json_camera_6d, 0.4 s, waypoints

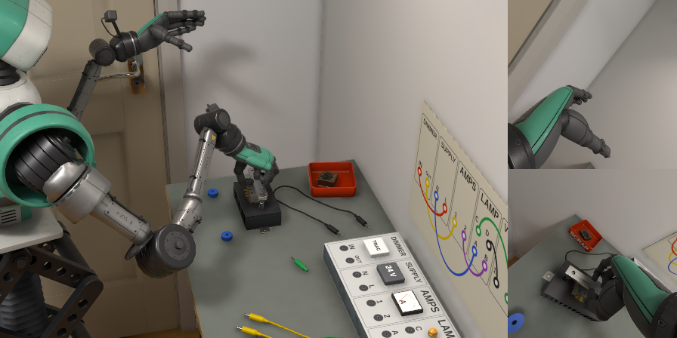R 8 40 1989, 0 83 56, 98 -12 18, 6, tips 18 32 106, 19 61 108, 6 44 63, -10 43 56, -22 42 51. L -143 -328 2013, 98 18 -12, -21 76 -61, 96, tips 15 12 123, 21 -106 124, 4 -106 125, -13 -107 122, -28 -104 102. Camera 1242, 0 -82 -57
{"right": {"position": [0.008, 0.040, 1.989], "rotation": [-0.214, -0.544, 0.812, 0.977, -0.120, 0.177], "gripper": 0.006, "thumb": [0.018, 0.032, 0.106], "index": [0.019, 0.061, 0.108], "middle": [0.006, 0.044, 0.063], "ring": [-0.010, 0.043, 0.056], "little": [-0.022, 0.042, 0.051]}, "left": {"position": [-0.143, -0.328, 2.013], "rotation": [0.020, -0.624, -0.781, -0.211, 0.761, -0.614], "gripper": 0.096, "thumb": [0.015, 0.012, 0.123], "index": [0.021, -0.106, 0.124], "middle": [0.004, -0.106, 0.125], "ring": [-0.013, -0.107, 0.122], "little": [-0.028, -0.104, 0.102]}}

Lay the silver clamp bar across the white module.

{"right": {"position": [0.008, 0.048, 1.994], "rotation": [-0.214, -0.544, 0.812, 0.977, -0.120, 0.177], "gripper": 0.000, "thumb": [0.019, 0.040, 0.102], "index": [0.020, 0.051, 0.103], "middle": [0.006, 0.044, 0.063], "ring": [-0.011, 0.043, 0.056], "little": [-0.022, 0.042, 0.050]}, "left": {"position": [-0.143, -0.328, 2.013], "rotation": [0.020, -0.624, -0.781, -0.211, 0.761, -0.614], "gripper": 0.096, "thumb": [0.015, 0.012, 0.123], "index": [0.021, -0.106, 0.124], "middle": [0.004, -0.106, 0.125], "ring": [-0.013, -0.107, 0.122], "little": [-0.028, -0.104, 0.102]}}
